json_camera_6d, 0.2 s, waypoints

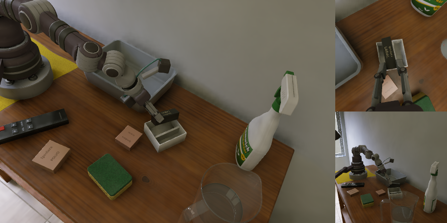R -33 5 636, 38 52 77, 58 51 -63, 22. Camera 593, 13 -64 -76
{"arm": {"position": [-0.033, 0.005, 0.636], "rotation": [0.720, -0.686, 0.104, 0.580, 0.514, -0.632], "gripper": 0.022}}

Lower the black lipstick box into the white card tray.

{"arm": {"position": [-0.033, 0.010, 0.641], "rotation": [0.720, -0.686, 0.105, 0.581, 0.513, -0.632], "gripper": 0.018}}
